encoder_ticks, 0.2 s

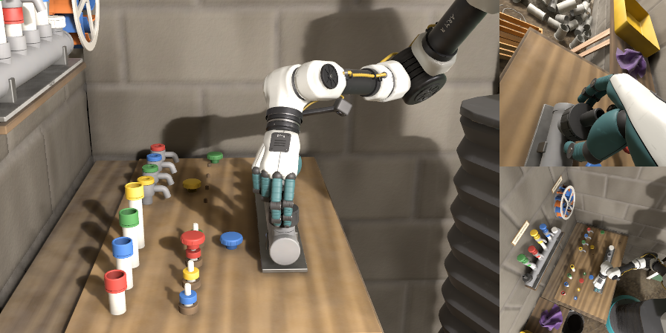R joints -12 44 120 64 -69 -35, 351 -292 113, -1 -1 -100, 59 81 -1, 60, tips 15 9 124, 24 84 125, 7 84 125, -10 40 66, -21 39 60. Torso joints 447. Base. Camera 831 610 552, -39 -86 -33, -91 42 0
1911,2553,3413,2775,1259,1645,60,15,9,124,24,84,125,7,84,125,-10,40,66,-21,39,60,447,0,0,2048

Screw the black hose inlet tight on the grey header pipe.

2030,2514,3318,2906,1050,1342,60,15,9,124,24,84,125,7,84,125,-10,40,66,-21,39,60,447,0,0,2048
